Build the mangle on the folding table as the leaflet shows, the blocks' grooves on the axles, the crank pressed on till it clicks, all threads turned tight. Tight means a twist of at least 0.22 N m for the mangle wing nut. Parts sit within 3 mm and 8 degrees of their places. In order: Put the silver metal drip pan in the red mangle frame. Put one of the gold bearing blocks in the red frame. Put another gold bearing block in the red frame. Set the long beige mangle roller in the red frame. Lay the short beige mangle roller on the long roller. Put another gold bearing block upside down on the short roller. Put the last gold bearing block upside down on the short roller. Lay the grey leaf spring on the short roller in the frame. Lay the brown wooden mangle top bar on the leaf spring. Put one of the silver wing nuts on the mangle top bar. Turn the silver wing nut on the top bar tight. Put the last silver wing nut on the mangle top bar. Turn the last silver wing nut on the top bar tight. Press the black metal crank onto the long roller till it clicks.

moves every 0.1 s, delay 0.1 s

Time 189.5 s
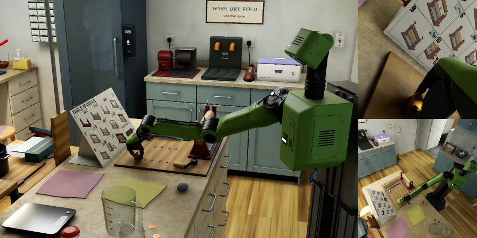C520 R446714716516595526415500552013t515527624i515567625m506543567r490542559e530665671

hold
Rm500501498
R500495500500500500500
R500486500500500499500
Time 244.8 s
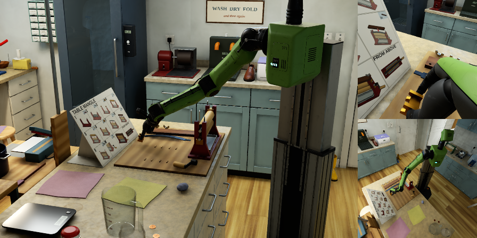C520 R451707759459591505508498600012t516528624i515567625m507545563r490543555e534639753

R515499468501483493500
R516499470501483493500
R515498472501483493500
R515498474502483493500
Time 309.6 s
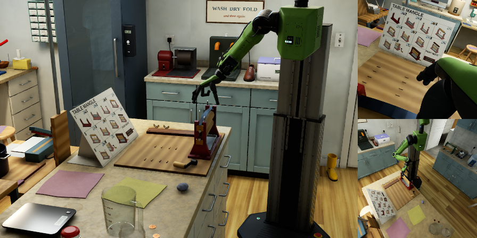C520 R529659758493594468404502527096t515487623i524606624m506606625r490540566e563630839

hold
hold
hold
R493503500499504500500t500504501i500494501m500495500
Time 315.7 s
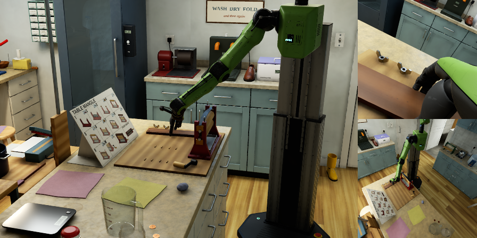C520 R487716801479597508521496598051t515511624i523577625m506578625r490540563e549633797

hold
Rm500490498r500500497
Rr500500497
R502500504501500500500
R502496503502500501500r500501497
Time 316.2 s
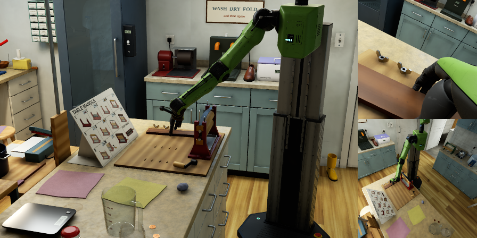C520 R487716801479597508521496598051t515511624i524577625m507577625r490540559e549633797

R502492503502500502500
R501488502502500503500
R501486501502500504500t502524496r500501499
R496480498501498506500
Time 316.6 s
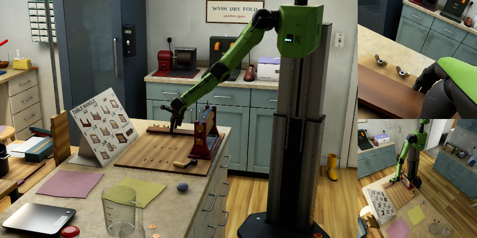C520 R487713802476597510522495598050t515512624i524577626m507578625r490541557e551634803

R490475495500496507500
R485468491498493509500
R483462487497491511500
R485458483496489511500
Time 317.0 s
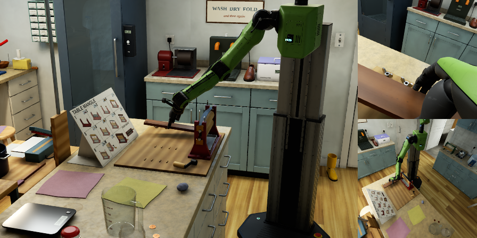C520 R482701799464593507515498599050t515512624i524577626m507578625r490542556e551633812

R488457480496487511500
R492459476495486511500
R496462474494485510500
R499466473494484509500
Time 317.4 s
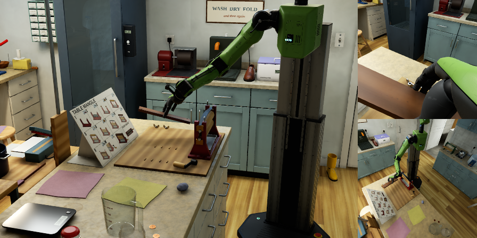C520 R477684789449586493495505600050t515512624i524577626m507578625r490542556e550630822

R503470473495484507500
R507477477497485504500
R509483481500486501500
R509490487501489500500
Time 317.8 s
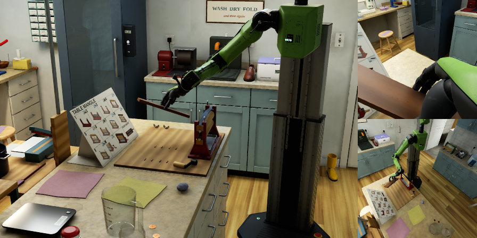C520 R478672779446581477472509596050t515512624i524577626m507578625r490542556e550627827

R507494492502492499500
R504497497
R502499499500498500500
hold
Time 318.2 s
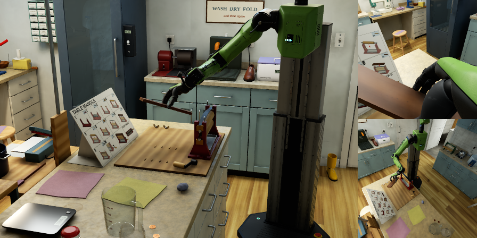C520 R481670776449582473463507593050t515512624i524577626m507578625r490542556e550626829

R500500500500500500500t503523496i499489498r500501500
hold
B500500501
B500500511
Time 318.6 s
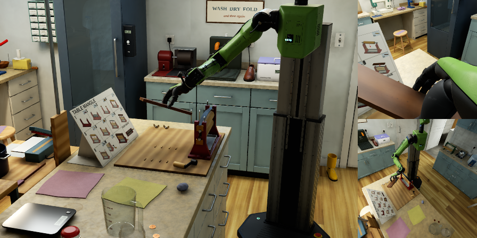C520 R480670776449582473463507593050t515512624i524578626m507578625r490543556e550626829

B500500528
R501499498 B500500542
B500500546
B500500537
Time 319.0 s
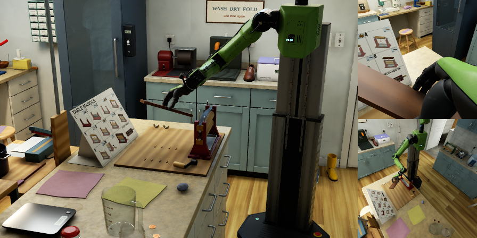C520 R483670761452582469455508589050t516512624i524578625m507578625r490543556e547627818

B500500519
R500499502
hold
hold
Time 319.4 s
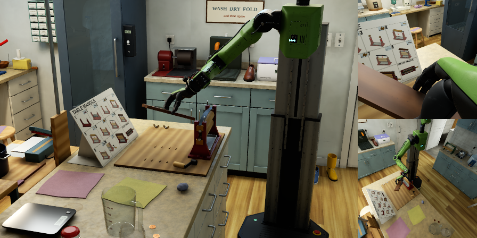C520 R484670752453582466451507587050t516512624i524578625m507578625r490543556e546626815

hold
R501500499
hold
hold
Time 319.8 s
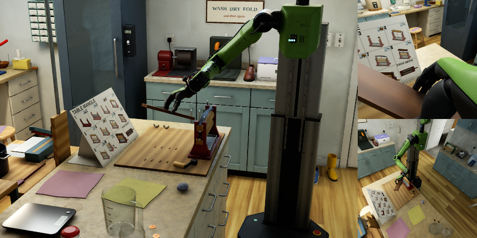C520 R484670753453582467451507587050t516512624i524578625m507578625r490543556e546626815

R504496496500496500500
R508492491500492500500
R513490489502488500500
R516490489504486500500
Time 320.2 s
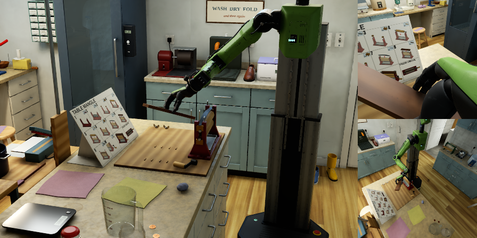C520 R486668751455582463445507583050t516512624i524578625m507578625r490543556e546626817

R518490492506485499500
R518492494508485499500
R519493497509485499500
R520494499510486498500
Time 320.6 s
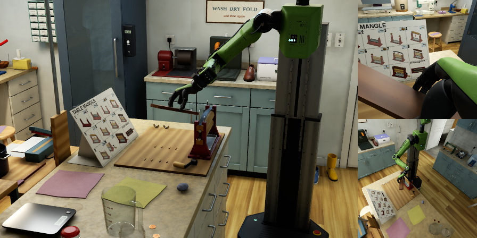C520 R494665747464586463428500569050t516512624i524578625m507578625r490543556e546624820

R522493500511487498500
R524493501511486498500t501523496m499489497
R528492504511486498500
R531491506511487498500
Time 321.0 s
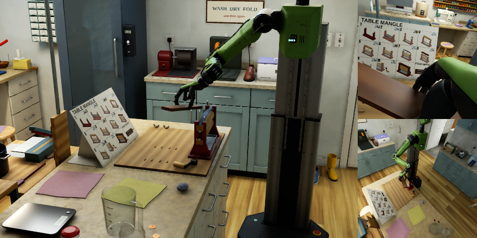C520 R504662748473592471415492552050t516512624i524578625m506578625r490543556e547623823

R535490508510487497500
R538490510509487497500
R538494511507489496500
R534499510504491496500
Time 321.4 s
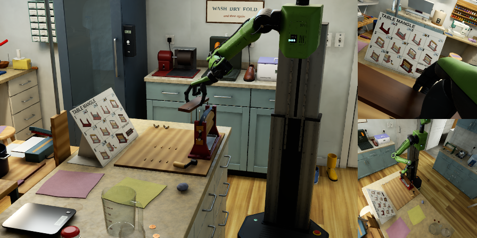C520 R519658752481596480407489534050t516512624i523578625m506578625r490543556e549622828

R527504508502494495500
R519507505500497496500
R510506502
R503502500500500499500
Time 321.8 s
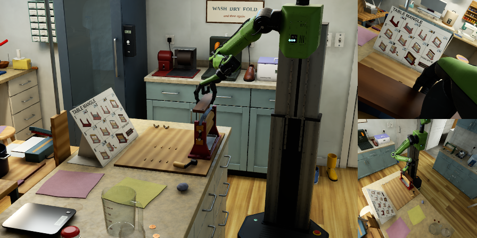C520 R529660756488597481404494527050t516512624i523578625m506578625r490543556e552623832

R501500499t500523496
hold
hold
hold
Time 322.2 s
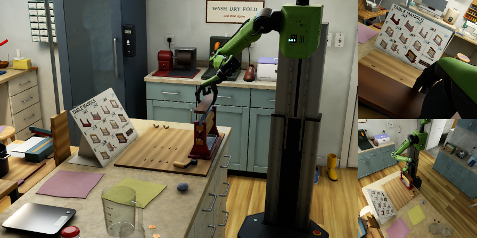C520 R529660755489598481404494527050t515512624i523578625m506578625r490543556e552623831

hold
R501500499
hold
hold
hold
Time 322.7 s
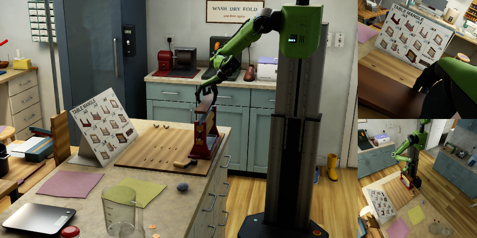C520 R529660755489598481404495527050t514512624i523578625m506578625r490543556e552624831

R500504500500500499500
R500509500500500498500
R500508500
hold
hold
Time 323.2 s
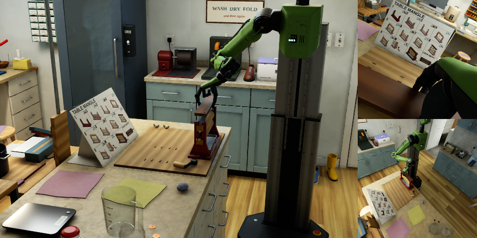C520 R529663755491598481404496527050t514512624i523578625m506578625r490543556e554624831

hold
R500500499
R500501499500501500500
R500502500
hold
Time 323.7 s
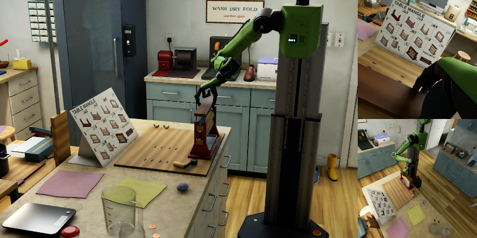C520 R529663755491598481404497528050t514512624i523578625m506578625r490543556e554625831

R500501501500500500500
R500501500
hold
R500500498
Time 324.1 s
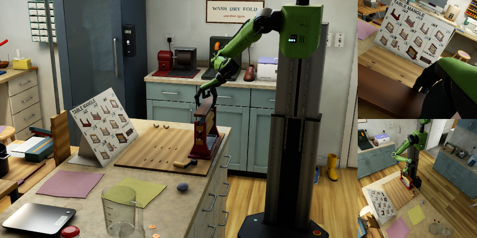C520 R529664755491598481404497528050t514512624i523578625m506578625r490543556e554625831

R501500498
Rt502523497
R502500500500500500500
hold
R502501501
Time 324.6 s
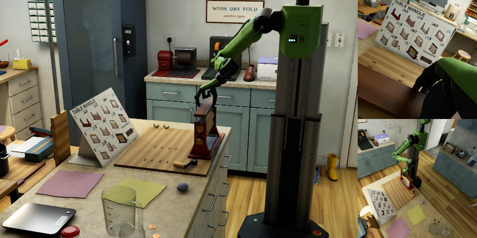C520 R529664755492598481404497528050t515512624i523577625m506578625r490543556e554625831

R501501501500500500500
hold
R500500499
R500501499
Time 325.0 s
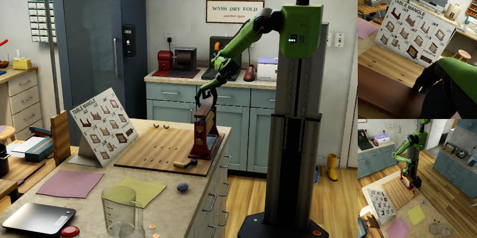C520 R529665755492598481404497528050t515512624i523577625m506578625r490543556e555625831

R500502499
R500502500
R501501500500500500500
hold
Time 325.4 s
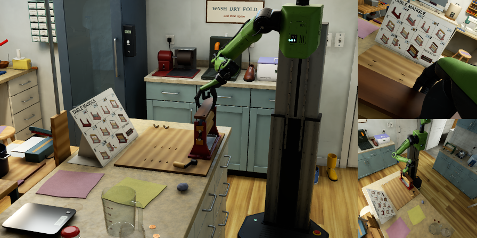C520 R529665755492598481404498528050t515512624i523577625m506578625r490543556e555625831

hold
R500504500500500499500
R500509500
R500512501500500498500
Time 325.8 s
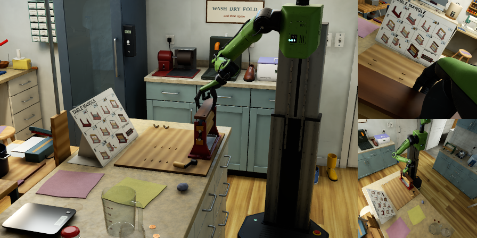C520 R529667755493598481404499528050t515512624i523577625m506578625r490543556e556626832

R500510500
R500506500500500499500
hold
hold
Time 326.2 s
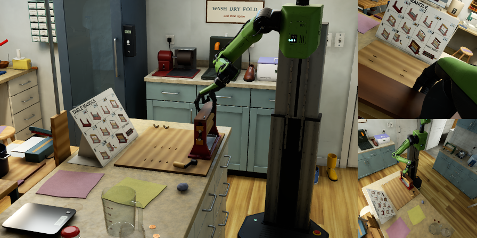C520 R529670755495598481404500528050t515512624i523577625m506578625r490543556e557627832

hold
R501500500
R501501500
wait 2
R500501500500499500500
R500502501499499500500
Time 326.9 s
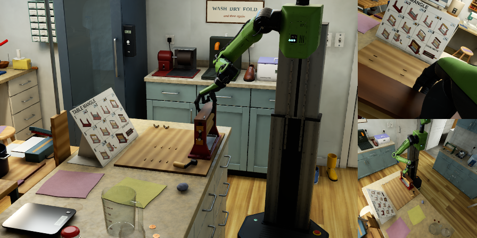C520 R529671755495598481404500527050t515512624i523577625m506577625r490543556e557627832

R500502502498499500500
R500503502498499500500
hold
hold
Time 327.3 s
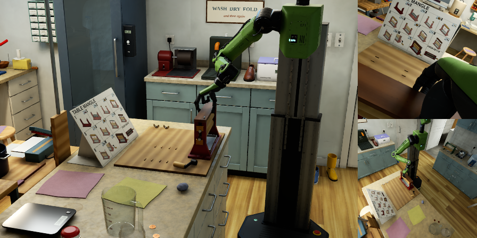C520 R529671755494597478403500526050t516511624i524577625m506577625r490543556e556624834

Rm500491498
hold
Rt500518498i500492499m500493499
Rt500506500i500497500m500498500
Rt500499500i500501500m500501500
Rt500498500i500502500m500502500
Rt500497500i500504500m500503500
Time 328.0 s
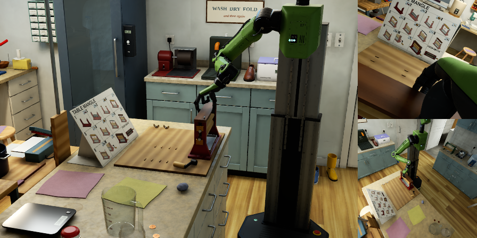C520 R529671756495597478403500526054t516509625i524578625m506578625r490543556e556625834

Rt500496500i500504500m500504500
Rt500494500i500509500m500509500r500498504
Rt499497500r500499505
Rt499499500r500499505
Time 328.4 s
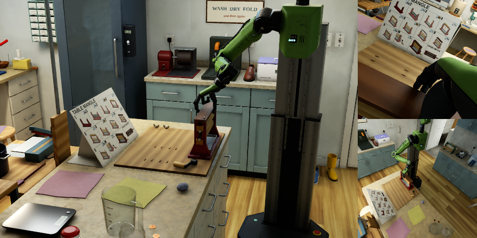C520 R529672756495597478403501526067t516504625i524586625m506586625r490542559e556625834

Rt499501500r500499506
hold
Rr500499504
hold
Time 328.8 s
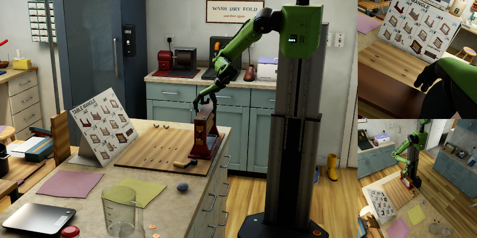C520 R529672756495597478403501526068t515505625i524588625m506588625r490540565e556625834

hold
R500492502500500502500
R501484503500500503500
R502482504500500503500
R501485503501500503500
